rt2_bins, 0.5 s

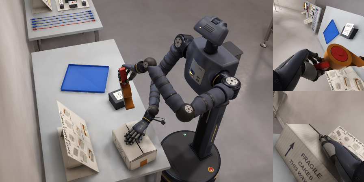R 527 43 61, 38 18 -91, 83 38 42, 29, tips 53 105 73, 27 145 95, 4 153 102, -18 145 97, -40 124 84. L 554 -106 476, 64 1 -77, 5 100 5, 15, tips 18 -28 124, 28 -58 124, 4 -59 124, -11 -45 112, -22 -47 105. Base. Camera 1057 1021 1648, -33 -62 -71, -89 45 2

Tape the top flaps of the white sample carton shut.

0 128 128 111 128 128 128 178 130 127 129 128 128 128 129 128 129 128 128 128 127 127 128 128 98 81 128 128 128 253 128 128 128 128 128 128 128 128 128 128 128 128 128 128 128 128 128 128
